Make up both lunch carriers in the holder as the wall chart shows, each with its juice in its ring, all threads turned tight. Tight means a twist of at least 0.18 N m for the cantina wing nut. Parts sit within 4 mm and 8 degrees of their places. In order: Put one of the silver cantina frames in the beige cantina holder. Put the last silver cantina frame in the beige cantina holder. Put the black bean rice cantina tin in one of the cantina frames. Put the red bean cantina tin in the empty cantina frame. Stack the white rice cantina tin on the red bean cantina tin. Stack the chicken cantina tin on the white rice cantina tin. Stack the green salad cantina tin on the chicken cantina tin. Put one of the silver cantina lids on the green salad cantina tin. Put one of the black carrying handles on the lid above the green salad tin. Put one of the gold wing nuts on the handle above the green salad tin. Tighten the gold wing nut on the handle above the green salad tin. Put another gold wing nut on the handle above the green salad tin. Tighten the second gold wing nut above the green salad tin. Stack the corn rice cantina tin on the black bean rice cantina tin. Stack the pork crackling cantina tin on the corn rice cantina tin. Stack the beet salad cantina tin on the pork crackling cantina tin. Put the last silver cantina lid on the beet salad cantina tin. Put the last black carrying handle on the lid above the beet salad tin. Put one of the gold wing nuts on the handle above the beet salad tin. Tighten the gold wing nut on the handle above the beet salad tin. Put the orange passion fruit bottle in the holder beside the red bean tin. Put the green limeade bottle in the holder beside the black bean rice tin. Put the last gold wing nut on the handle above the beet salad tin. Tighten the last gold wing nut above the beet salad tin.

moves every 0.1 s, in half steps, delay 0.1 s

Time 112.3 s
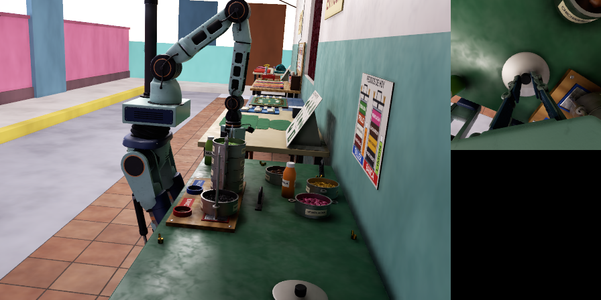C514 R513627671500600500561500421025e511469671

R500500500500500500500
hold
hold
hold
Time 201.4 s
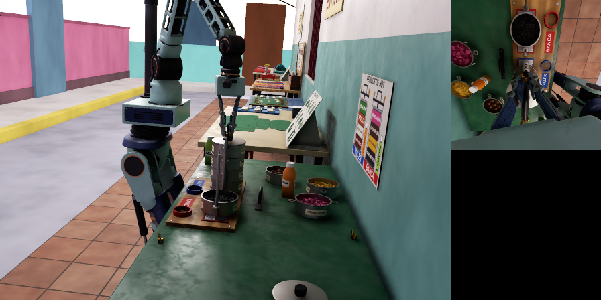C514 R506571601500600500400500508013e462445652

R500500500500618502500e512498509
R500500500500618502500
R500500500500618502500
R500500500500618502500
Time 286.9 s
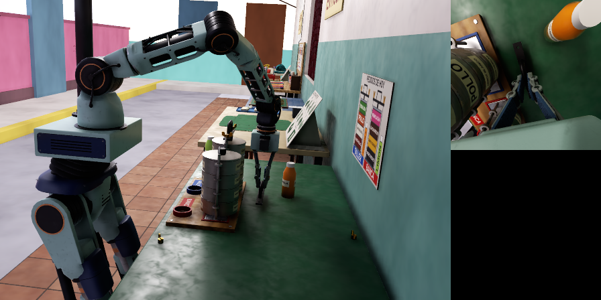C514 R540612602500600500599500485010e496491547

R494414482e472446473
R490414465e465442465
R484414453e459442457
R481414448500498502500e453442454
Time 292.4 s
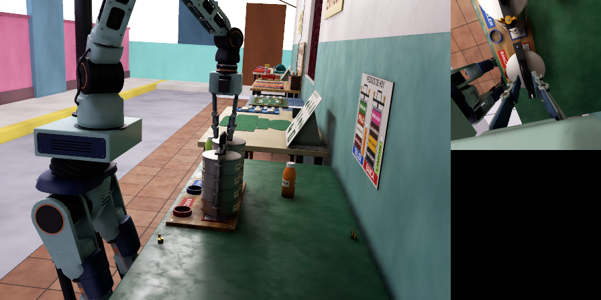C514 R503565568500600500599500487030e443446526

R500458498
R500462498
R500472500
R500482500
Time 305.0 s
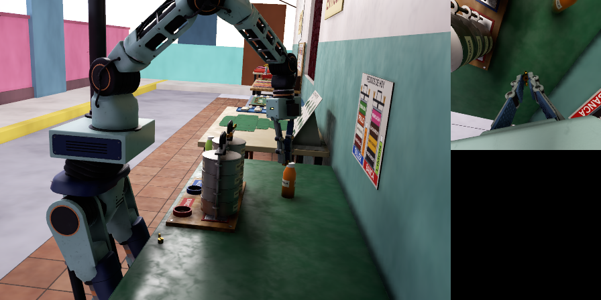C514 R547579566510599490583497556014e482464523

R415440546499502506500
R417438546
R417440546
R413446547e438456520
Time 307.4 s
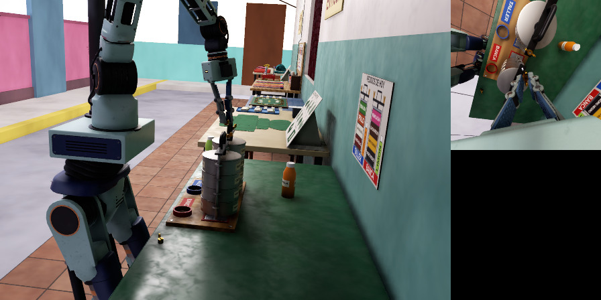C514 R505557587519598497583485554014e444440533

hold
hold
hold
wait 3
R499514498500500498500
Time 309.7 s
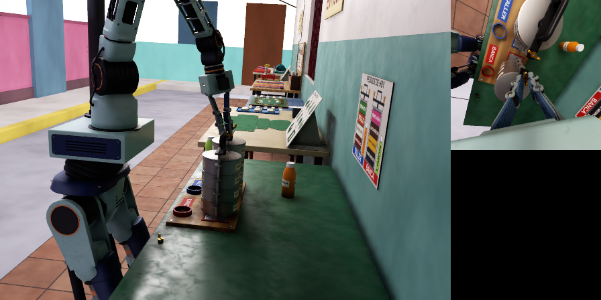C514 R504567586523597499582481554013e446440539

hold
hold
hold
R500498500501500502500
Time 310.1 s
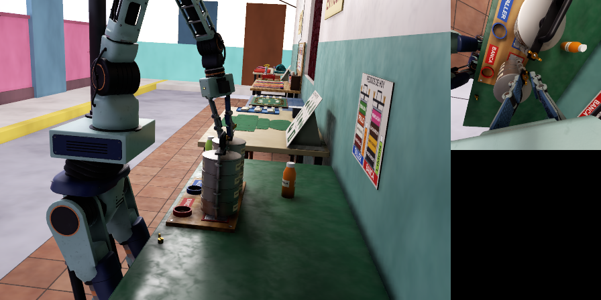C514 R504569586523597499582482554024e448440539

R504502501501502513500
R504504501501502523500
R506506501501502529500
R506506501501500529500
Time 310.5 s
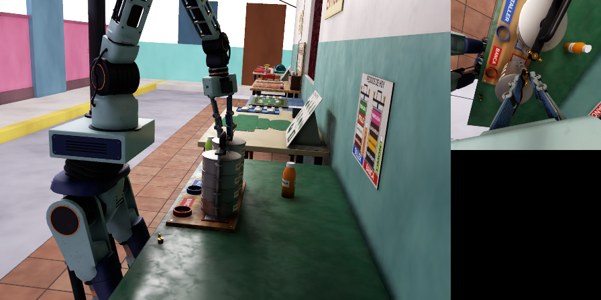C514 R505570586511599499585491553024e459446531

R502506500502500519500
hold
hold
R500500500499500498476
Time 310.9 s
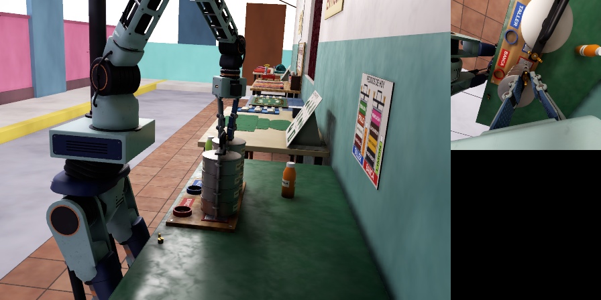C514 R505570587499600500585500552024e465450528

R502500500
R500500502500500500500
hold
hold
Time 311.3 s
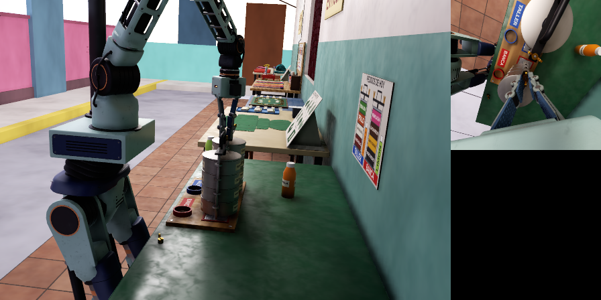C514 R506570587500600500585500552014e465449528

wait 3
R500502500
R500504500
R500506500
R500506500500508500500
R500506500500546500500
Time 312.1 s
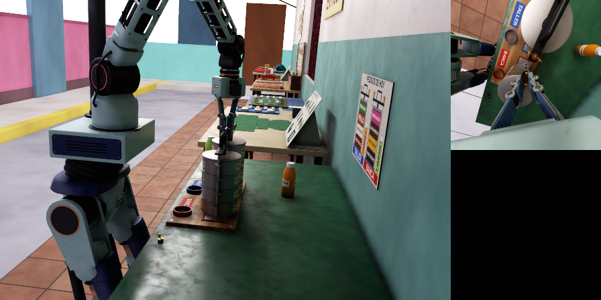C514 R506570587500600500586500552013e465449529

R498506500500586500500
R498506500500604502500
R500506500500610502500
R498506500500612502500
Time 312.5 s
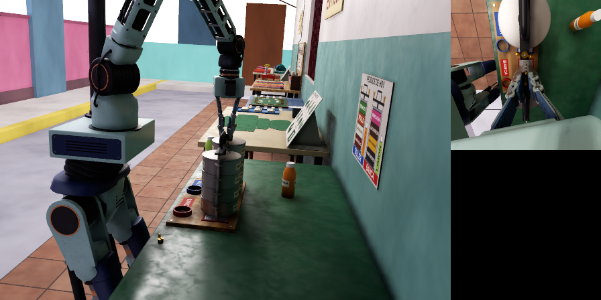C514 R506570587500600500600500492013e459445537

R498506500498610500500e486490534
R498506500498608501500
R498506500500610502500
R498506500500610502500
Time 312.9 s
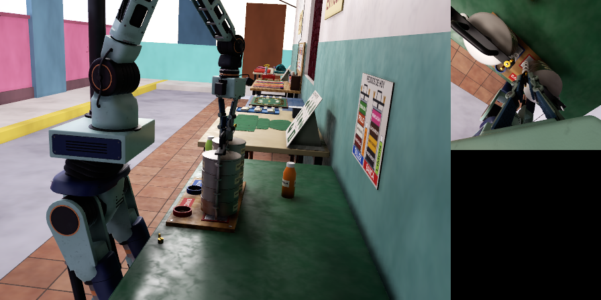C514 R506570587500600500554500416013e456442544

R498506500500608502500
R498506500500610502500
R498506500498612500500
R498506500498610501500
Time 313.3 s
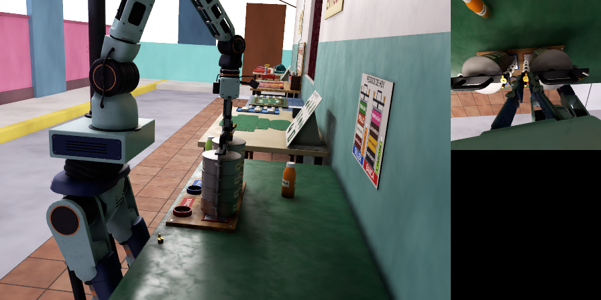C514 R506570587500600500486500401013e453441550

R498506500500610502500
R498506500500610500500e498500508
R498506500500610500500
R498506500500610502500
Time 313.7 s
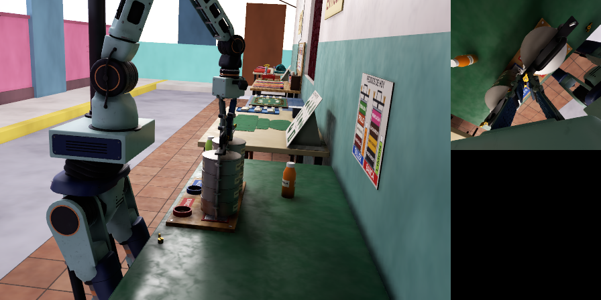C514 R506570587501600500418500443013e452441552

R498506500500610502500
R498506500500610500500
R498506500498610500500
R500506500498610501500
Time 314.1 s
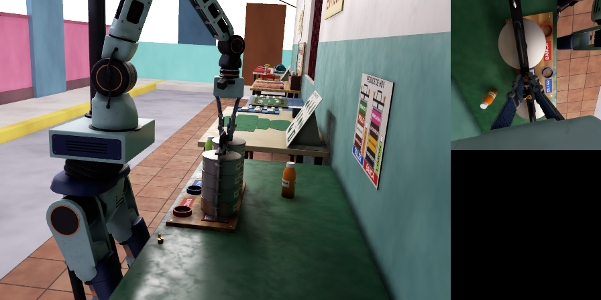C514 R506570587501600500405501531013e450440555

R500506498500602502500
R499506498500564500500
R498506500500524500500
hold
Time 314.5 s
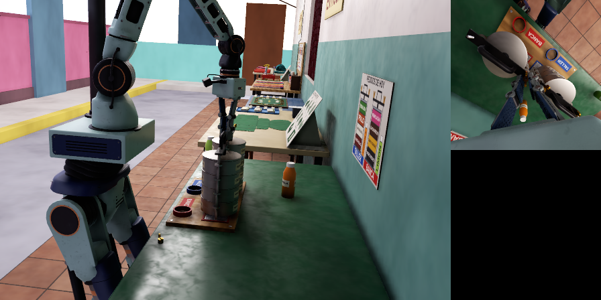C514 R506570587500600500430500571013e450440556

hold
R500506498500502500511
hold
hold
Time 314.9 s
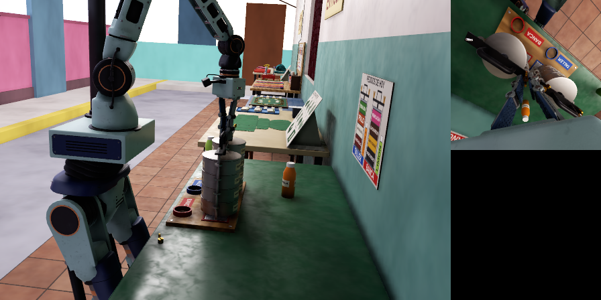C514 R506571587500600500431500572019e450440556

R500500500
R500488500500472500500
R500466500500424500500
R500462500500392500500
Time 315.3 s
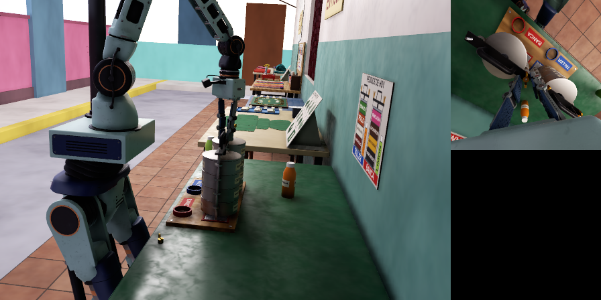C514 R506568587500600500415500552024e448440555

R500480500500382500500
R502498500500382500500
R502502500500382500500
R498500500500380500500
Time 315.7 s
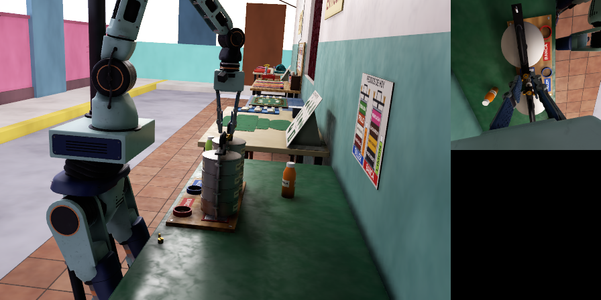C514 R506565587501600500403500477024e447439554

R498500500501382502500e508502485
R500500500501382502500
R502500500500382500500
R500500502500382498500
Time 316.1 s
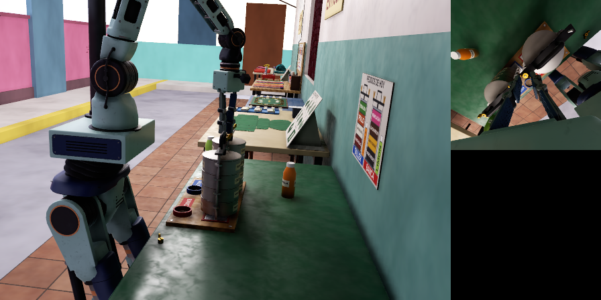C514 R506565586500600500457500410024e448440552

R500500500500380500500
R500500498500382500500
R500500500502382500500
R500500500502382500500e511502480
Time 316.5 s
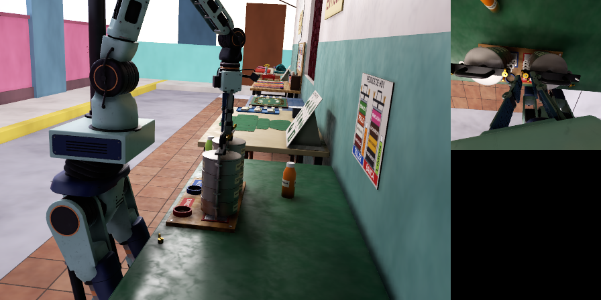C514 R506565586500600500544500410024e449440550

R500500500500380500500
R500500500500380500500
R500500502500382500500
R500500500500382500500
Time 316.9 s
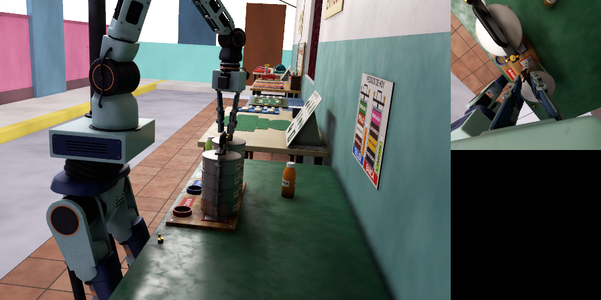C514 R505565587500600500598500478024e451441545

R500500498502382500500e514508468
R500500500502382500500
R500500500500380498500
R500500500500380498500
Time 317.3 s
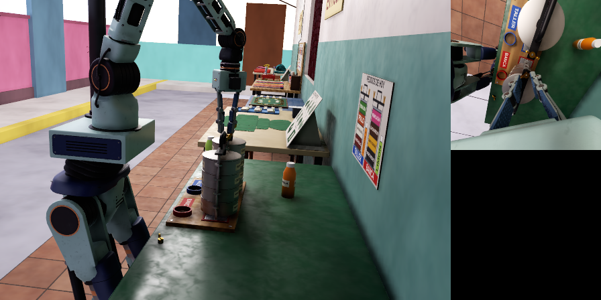C514 R505565587500600500578500563024e455443539

R500500500500382500500e533522446
R500500500502384500500
R502500500502382500500
R500500500500382500500
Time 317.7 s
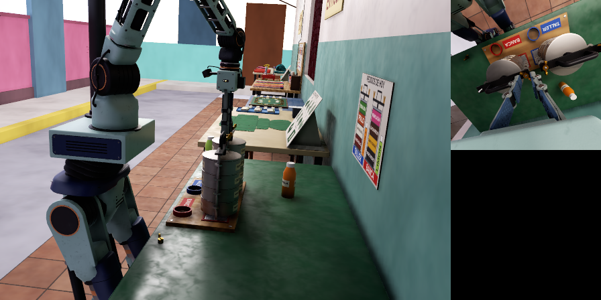C514 R505565586500600500499500600024e462449526

R500500500500382498500
R500512500500408498500
R500532500500456500500
R500534502
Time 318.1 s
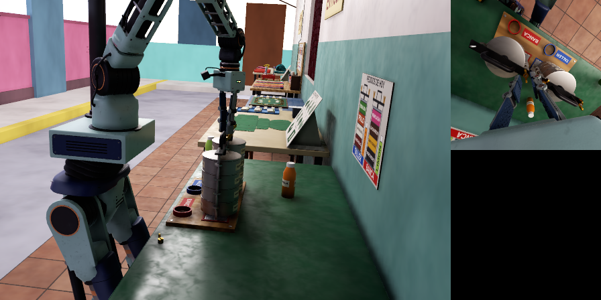C514 R506567586501600500432500573024e471456518

hold
R498502500500528500476
R498500500500576500500
R500502500500608500500
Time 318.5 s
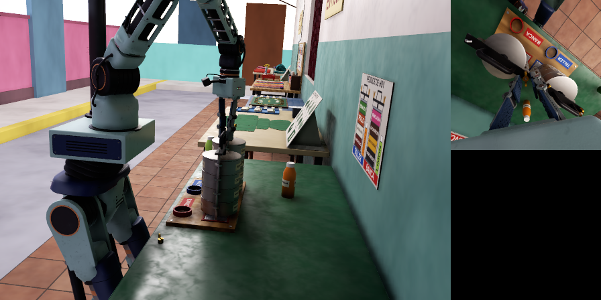C514 R505571586500600500443500582019e469454522

R500500500500618500500
R500500500500618500500
R500500500498620501500
R500500500498618501500
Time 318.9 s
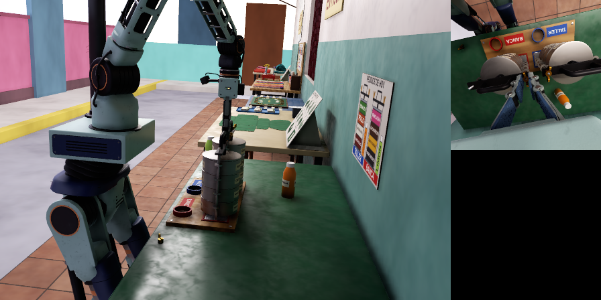C514 R505571587500600500527500596014e462446533

R500500500498618500500
R500500500498618500500
R500500498498620501500
R500500498498616501500
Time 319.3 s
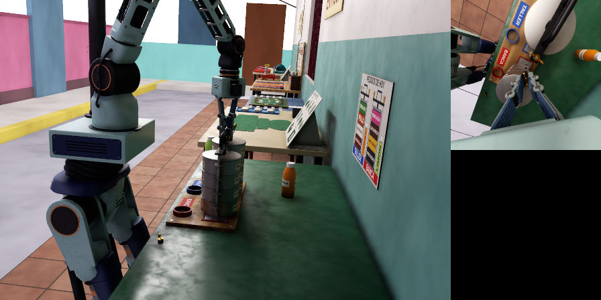C514 R506571587500600500596500528014e456443543

R499500498498618501500
R499500498498618500500
R499500498500620500500
R499500498500618502500
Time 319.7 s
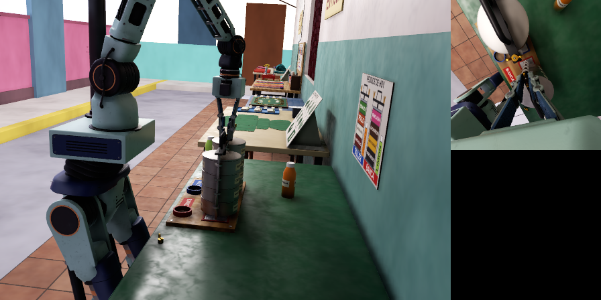C514 R506571587500600500582500443014e453441549

R499500498498618501500
R499500498498618501500
R499500498500618500500
R498500500500620500500
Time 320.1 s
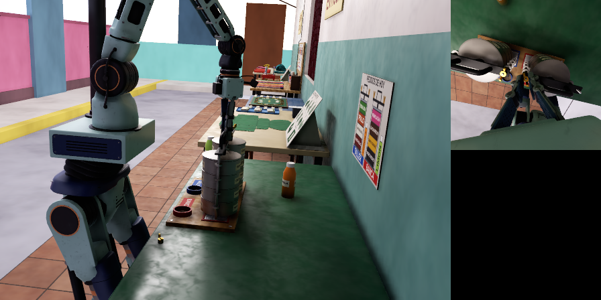C514 R506571587500600500518500402014e451441552

R498500500498620501500
R498500500498620501500
R498500500500618500500e499500504
R498500500500618500500
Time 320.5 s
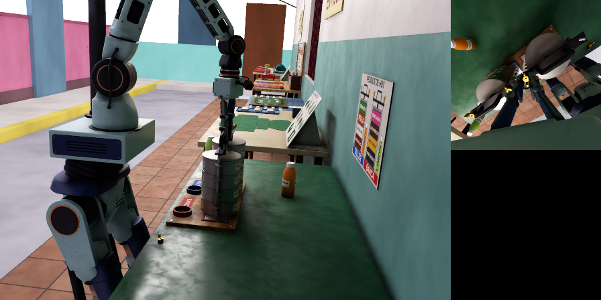C514 R506571587500600500434500425014e450440555

R498500500500618500500
R498500500500618500500
R500500500500618502500
R500500500498618501500
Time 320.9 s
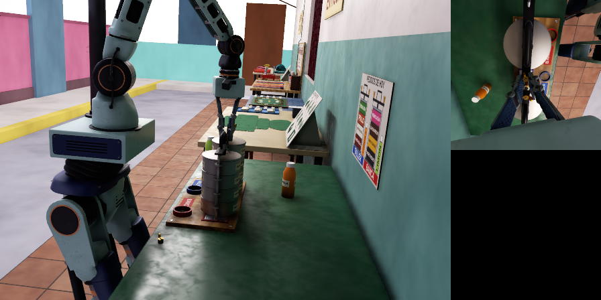C514 R506571587500600500401500516014e450440557

R500500500498618500500
R500500500500592500500
R500500500500546500500
hold
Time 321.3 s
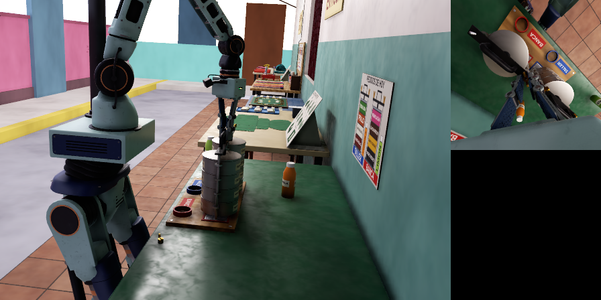C514 R505571587500600500430500571014e449440558

hold
R500500500500500500510
hold
hold
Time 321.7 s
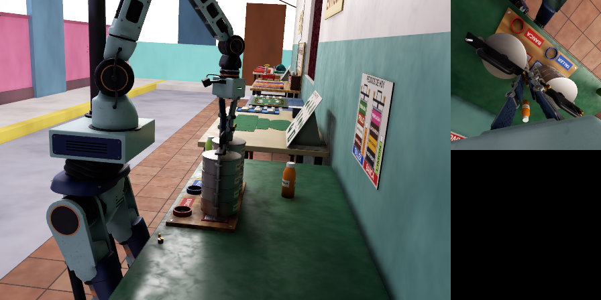C514 R505571587500600500431500572018e449440558

hold
R500498500500492500500
R500480500500450500500
R500466500500406500500
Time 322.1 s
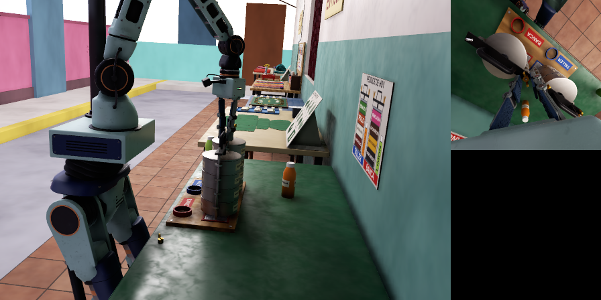C514 R505570587500600500426500567024e448440558

R500474500500386500500
R500492500500382500500
R502500500502382500500
R500500500502382500500
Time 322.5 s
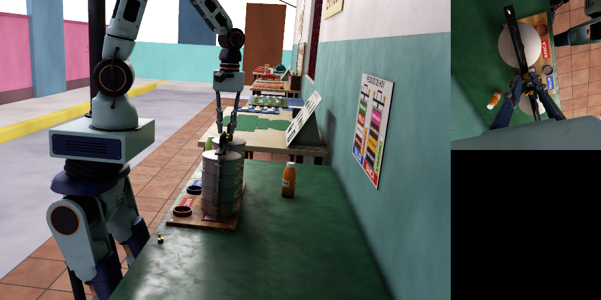C514 R505566587500600500401500488024e446439556

R500500500500380500500
R500500500500380500500
R500500500500382500500
R500500500500382500500
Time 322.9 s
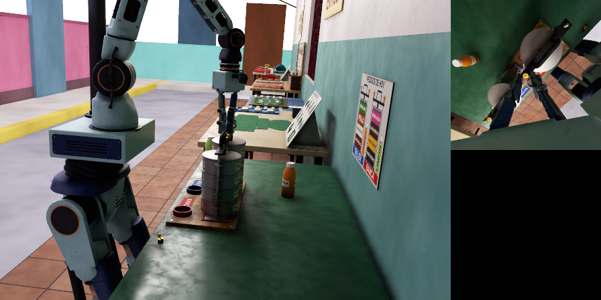C514 R505566587500600500447500415024e446439555

R500500500500380500500
R500500500502382500500
R500500500502382500500
R500500500500382500500
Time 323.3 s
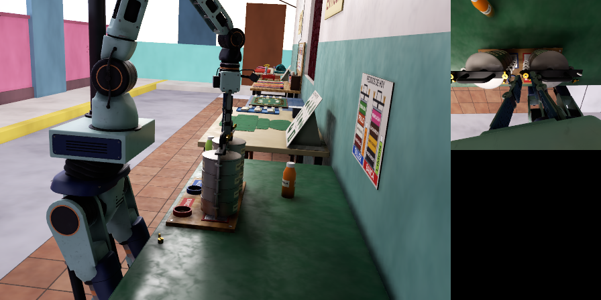C514 R505566587500600500533500406024e447439553

R500500500500380500500e508504485
R500500500500382500500
R500500498500382500500
R500500500500380500500
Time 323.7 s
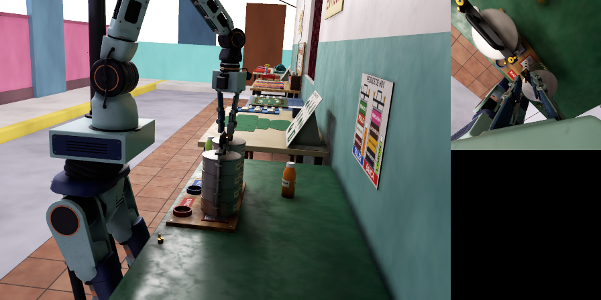C514 R505566587500600500595500467024e448440550

R500500500500380500500
R500500500502380500500
R500500500502382500500
R500500500500382498500
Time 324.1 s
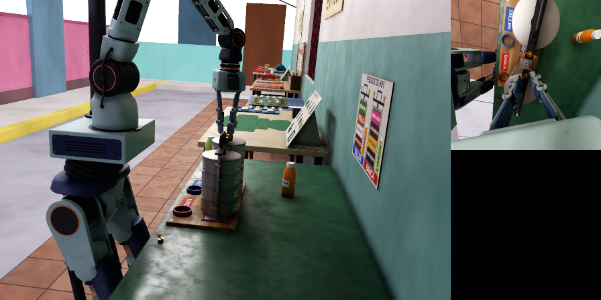C514 R505566586500600500584500554024e450440548

R500500502500382498500
R500500502500382500500e517506473
R502500500500382500500
R502498499502382500500
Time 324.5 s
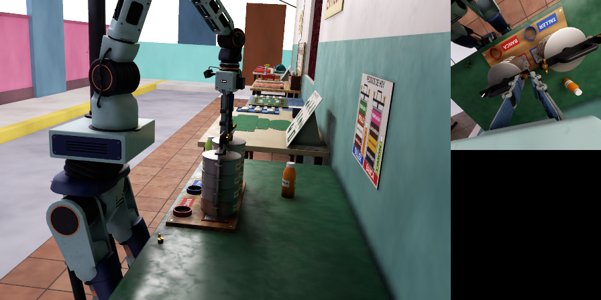C514 R505566587500600500510500599024e453441542

R498500500502382500500e531518446
R498504500500390500500e556540413
R500520500500432500500e564548421
R502534500502476500500e554538455
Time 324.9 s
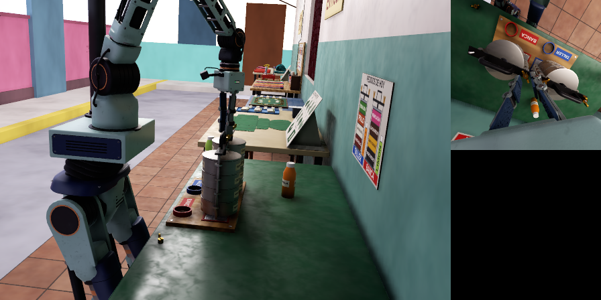C514 R505567586500600500432500573024e463449528

R500528502e528520486
R500510502500510500476e506504501
R498500500500550500500
R500500500498594500500
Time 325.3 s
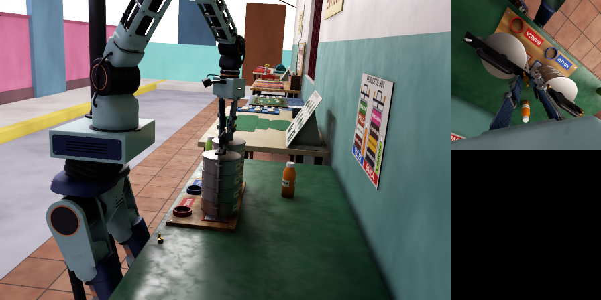C514 R506571587500600500436500577020e465450528

R500500500498616500500
R500500500500618500500
R500500500500618500500
R500500500498620500500
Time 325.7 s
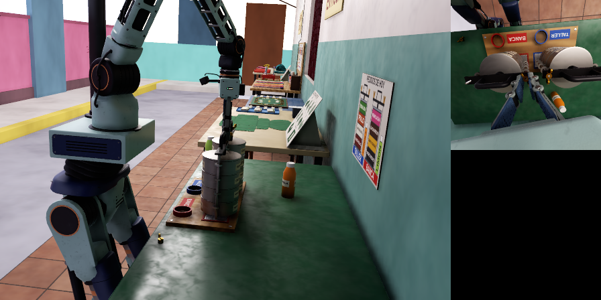C514 R506571587500600500527500596013e459444538

R500500500498620500500
R500500500498618501500
R500500500498618501500
R500500500498618501500
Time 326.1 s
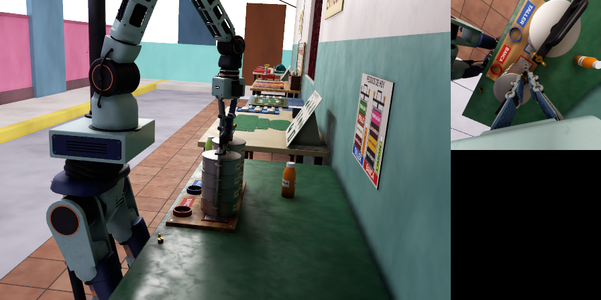C514 R506571587500600500592500539013e455442546

R500500498498620500500
R499500498498618500500
R499500498500618500500
R499500498500618502500
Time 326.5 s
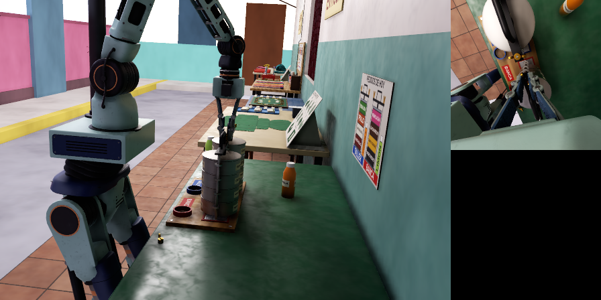C514 R506571587500600500592500462013e452441551

R499500498498618501500
R499500498498618501500
R499500498500620502500
R499500498500618502500
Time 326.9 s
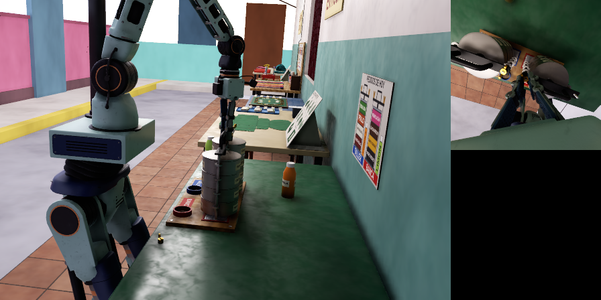C514 R506571587500600500528500404013e451441554

R498500500498618501500
R498500500498620501500
R498500500498618500500
R499500498500618500500
